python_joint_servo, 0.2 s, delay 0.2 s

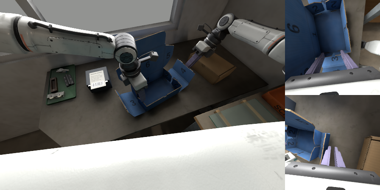R joints 78 45 -86 54 111 -81 -21, 560 -308 811, -5 42 -90, 43 -81 -40, 15. L joints 97 13 -108 100 90 -65 20, 418 -22 831, 8 -12 -99, -92 -40 -3, 70. Torso joints 315. Base. Head -7 59. Camera 136 -8 1269, 52 -6 -85, -12 -99 0
right.servo_j([1.358, 0.779, -1.504, 0.939, 1.944, -1.417, -0.371])
right.gripper.move(0.015)
left.servo_j([1.701, 0.231, -1.885, 1.749, 1.574, -1.143, 0.347])
left.gripper.move(0.070)
torso.move(0.315)
base.move(0.000, 0.000, 0.000)
head.move(-0.116, 1.025)

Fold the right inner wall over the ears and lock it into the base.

right.servo_j([1.382, 0.758, -1.535, 0.932, 2.008, -1.445, -0.358])
right.gripper.move(0.048)
left.servo_j([1.681, 0.229, -1.901, 1.736, 1.566, -1.131, 0.339])
left.gripper.move(0.072)
torso.move(0.313)
